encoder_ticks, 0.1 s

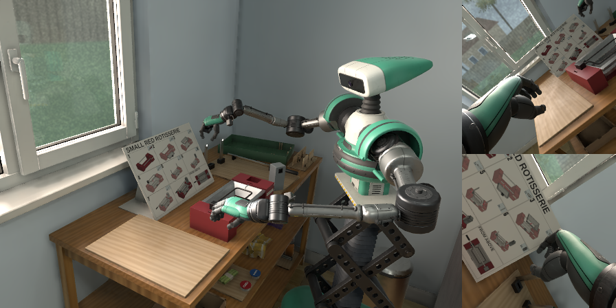R joints 51 49 -31 91 28 -73 21, 631 -390 227, 16 -28 -95, 98 -8 19, 17, tips 15 25 124, 15 69 125, 6 43 74, -10 41 66, -22 39 59. L joints 47 82 -52 97 132 -33 -57, 534 328 202, 31 -29 -90, -68 59 -43, 26, tips 15 -39 125, 21 -80 126, 4 -80 125, -12 -81 122, -28 -83 109. Torso joints 292. Base. Camera 569 1247 789, -3 -93 -37, -100 1 5
2626,2606,1696,3078,2371,1223,2288,17,15,25,124,15,69,125,6,43,74,-10,41,66,-22,39,59,2587,2981,1461,3157,3553,1669,1402,26,15,-39,125,21,-80,126,4,-80,125,-12,-81,122,-28,-83,109,292,0,0,2048

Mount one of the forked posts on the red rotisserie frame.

2641,2612,1678,3004,2317,1241,2320,17,15,25,124,15,69,125,6,43,74,-10,41,66,-21,40,59,2589,2981,1461,3157,3552,1668,1404,26,15,-39,125,21,-81,126,4,-80,125,-13,-80,122,-28,-82,110,291,0,0,2048
